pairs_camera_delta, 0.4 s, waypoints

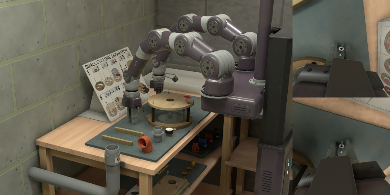R 66 22 2461, 0 94 34, 5 -34 94, 26. L -65 107 2224, 1 94 34, -52 -28 80, 23. Base. Camera 876, 0 -94 -34

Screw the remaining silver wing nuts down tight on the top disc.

R: position x=-1 y=+0 z=+0 rotation rx=+0.4 ry=+0.0 rz=+0.0 grip=-26 | L: position x=+0 y=+0 z=+0 grip=-23 | base forward=+0 left=+0 turn_left=+0.0
